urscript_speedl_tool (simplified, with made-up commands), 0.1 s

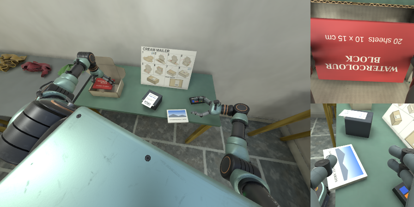R 263 589 346, -87 34 36, 34 -12 93, 79, tips 0 -48 146, 12 48 146, -12 48 147. L -412 620 575, 1 100 6, -100 0 10, 126, tips 0 82 141, 12 -80 143, -12 -80 143. Base. Head 28 58. Camera 713, 0 85 53, 100 0 0

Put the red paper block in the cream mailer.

right: speedl(in_tool([0.000, 0.000, 0.000, 0.00, 0.00, 0.00]), a=5)
right: rq_move(94)
right: set_thumb([0.000, 0.000, 0.000])
right: set_index([0.000, 0.000, 0.000])
right: set_middle([0.000, 0.000, 0.000])
left: speedl(in_tool([-0.011, -0.011, 0.123, -0.01, 0.22, -0.03]), a=5)
left: rq_move(0)
left: set_thumb([0.000, 0.000, 0.000])
left: set_index([0.000, 0.000, 0.000])
left: set_middle([0.000, 0.000, 0.000])
set_base([0.000, 0.000, 0.00])
set_head([0.00, 0.00])
